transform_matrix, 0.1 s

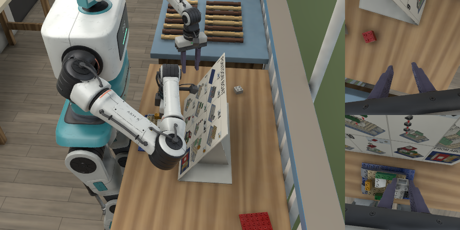R 276 -78 93, -7 0 -100, -6 -100 0, 31. L 367 298 83, 0 0 -100, -93 -36 0, 50. Base. Camera 341 -974 1067, -3 70 -71, 100 3 -1
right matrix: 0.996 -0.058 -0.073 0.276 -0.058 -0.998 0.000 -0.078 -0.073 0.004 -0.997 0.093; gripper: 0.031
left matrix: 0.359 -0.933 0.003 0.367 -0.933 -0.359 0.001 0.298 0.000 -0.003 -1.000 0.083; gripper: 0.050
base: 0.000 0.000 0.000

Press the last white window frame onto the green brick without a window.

right matrix: 0.996 -0.057 -0.071 0.275 -0.057 -0.998 0.008 -0.048 -0.071 -0.004 -0.997 0.089; gripper: 0.021
left matrix: 0.359 -0.933 0.003 0.367 -0.933 -0.359 -0.001 0.298 0.002 -0.002 -1.000 0.083
